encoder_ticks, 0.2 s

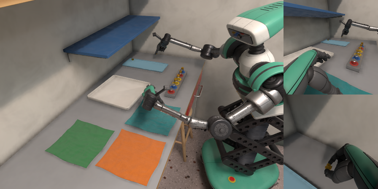R joints 48 57 -6 70 15 -81 96, 577 -690 73, 46 -11 -88, -22 -97 0, 5, tips 16 33 124, 15 63 125, 7 44 65, -10 42 58, -22 41 52. L joints 65 17 -23 68 96 -88 -27, 581 34 115, -40 -54 -74, -45 82 -35, 96, tips 15 12 123, 21 -106 124, 4 -106 125, -12 -107 122, -28 -104 102. Torso joints 151. Base. Camera 603 969 760, 6 -83 -56, -100 -4 -5
2591,2699,1978,2847,2218,1131,3138,5,16,33,124,15,63,125,7,44,65,-10,42,58,-22,41,52,2786,2241,1782,2824,3136,1052,1737,96,15,12,123,21,-106,124,4,-106,125,-12,-107,122,-28,-104,102,151,0,0,2048

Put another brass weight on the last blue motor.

2470,2736,2050,2973,2304,1137,3094,0,17,45,121,17,52,122,7,45,64,-10,43,56,-22,41,51,2786,2241,1781,2824,3136,1052,1737,96,15,12,123,21,-106,124,4,-106,125,-12,-107,122,-28,-104,102,151,0,0,2048
